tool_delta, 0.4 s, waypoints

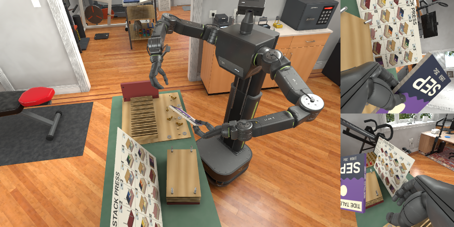R -42 584 844, 54 78 -31, -67 17 -72, 22, tips 13 22 105, 18 57 106, 3 57 105, -10 57 102, -23 59 91. L 101 651 643, -74 -22 64, 61 -62 49, 3, tips 12 -31 104, 16 -47 106, 2 -47 105, -11 -46 101, -23 -49 92. Base. Camera 922, -1 68 74, 100 2 0

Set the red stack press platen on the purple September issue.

R368469459498454458502t500500500i500500500m500500500r500500500l500500500 L491445442524527463497t501473487i500521490m501507497r500501500l500501500 B500500500
